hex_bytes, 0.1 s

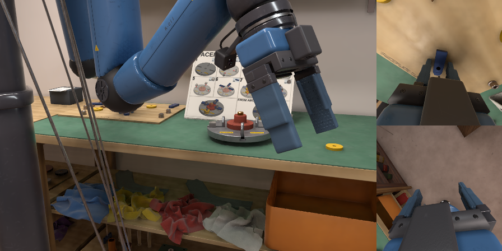R 141 113 393, 33 89 -31, -68 0 -73, 94. L -268 311 1420, 0 100 -1, 96 0 28, 39. Base. Camera 337, 0 26 97, 100 1 0

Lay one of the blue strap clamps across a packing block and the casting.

80080080080080080000080080080080080080095C800800800
